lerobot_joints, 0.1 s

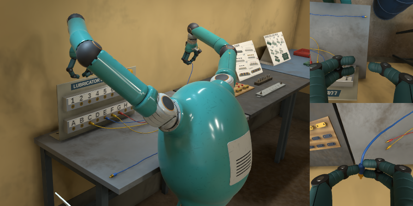R joints 100 89 -74 59 87 -93 -90, 504 -627 288, 18 -23 -95, 16 97 -21, 5, tips 0 -12 130, 12 11 130, -12 10 131. L joints 144 69 -112 80 132 -105 -56, 439 268 386, -13 1 -99, 1 100 1, 24, tips 0 22 129, 12 -20 130, -12 -20 130. Torso joints 472. Base. Camera -756 1201 861, 60 -72 -36, -75 -65 5
{"right_j1.pos": 99.9, "right_j2.pos": 89.5, "right_j3.pos": -73.8, "right_j4.pos": 59.4, "right_j5.pos": 86.7, "right_j6.pos": -93.4, "right_j7.pos": -90.4, "right_grip.pos": 4, "right_thumb_x.pos": 0.0, "right_thumb_y.pos": -11.6, "right_thumb_z.pos": 129.5, "right_index_x.pos": 11.5, "right_index_y.pos": 10.6, "right_index_z.pos": 130.3, "right_middle_x.pos": -11.5, "right_middle_y.pos": 10.4, "right_middle_z.pos": 131.3, "left_j1.pos": 144.1, "left_j2.pos": 69.0, "left_j3.pos": -111.7, "left_j4.pos": 79.9, "left_j5.pos": 132.1, "left_j6.pos": -105.5, "left_j7.pos": -56.1, "left_grip.pos": 19, "left_thumb_x.pos": 0.0, "left_thumb_y.pos": 21.5, "left_thumb_z.pos": 129.2, "left_index_x.pos": 11.5, "left_index_y.pos": -19.5, "left_index_z.pos": 130.2, "left_middle_x.pos": -11.5, "left_middle_y.pos": -20.1, "left_middle_z.pos": 130.3, "t1.pos": 471.7, "forward.pos": 0.0, "left.pos": 0.0, "turn_left.pos": 0.0}

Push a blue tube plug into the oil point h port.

{"right_j1.pos": 97.2, "right_j2.pos": 95.5, "right_j3.pos": -74.2, "right_j4.pos": 66.3, "right_j5.pos": 82.8, "right_j6.pos": -89.1, "right_j7.pos": -85.6, "right_grip.pos": 0, "right_thumb_x.pos": 0.0, "right_thumb_y.pos": 2.5, "right_thumb_z.pos": 119.5, "right_index_x.pos": 11.5, "right_index_y.pos": -0.4, "right_index_z.pos": 124.1, "right_middle_x.pos": -11.5, "right_middle_y.pos": -3.6, "right_middle_z.pos": 123.3, "left_j1.pos": 144.2, "left_j2.pos": 69.0, "left_j3.pos": -111.7, "left_j4.pos": 80.0, "left_j5.pos": 132.1, "left_j6.pos": -105.5, "left_j7.pos": -56.0, "left_grip.pos": 19, "left_thumb_x.pos": 0.0, "left_thumb_y.pos": 21.6, "left_thumb_z.pos": 129.2, "left_index_x.pos": 11.5, "left_index_y.pos": -19.7, "left_index_z.pos": 130.3, "left_middle_x.pos": -11.5, "left_middle_y.pos": -19.4, "left_middle_z.pos": 130.5, "t1.pos": 471.6, "forward.pos": 0.1, "left.pos": 0.0, "turn_left.pos": 0.0}
